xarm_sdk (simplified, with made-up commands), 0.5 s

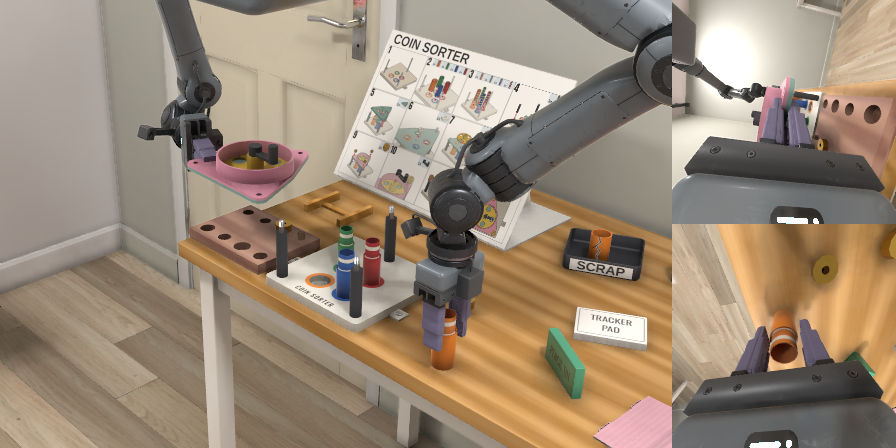R 147 -247 39, 0 0 -100, 100 -1 0, 43. L 169 309 127, -40 -92 -2, 0 2 -100, 9. Base. Camera -777 -927 770, 64 63 -44, 70 -71 2
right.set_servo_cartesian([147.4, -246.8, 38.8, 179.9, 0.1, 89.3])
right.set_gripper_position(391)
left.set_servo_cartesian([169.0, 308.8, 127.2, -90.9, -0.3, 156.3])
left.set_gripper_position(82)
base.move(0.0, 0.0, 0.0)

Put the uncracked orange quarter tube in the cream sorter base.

right.set_servo_cartesian([147.5, -246.7, 38.9, 179.9, 0.1, 89.3])
right.set_gripper_position(349)
left.set_servo_cartesian([168.9, 308.7, 128.6, -90.1, 0.3, 156.3])
left.set_gripper_position(0)
base.move(0.0, 0.1, 0.0)
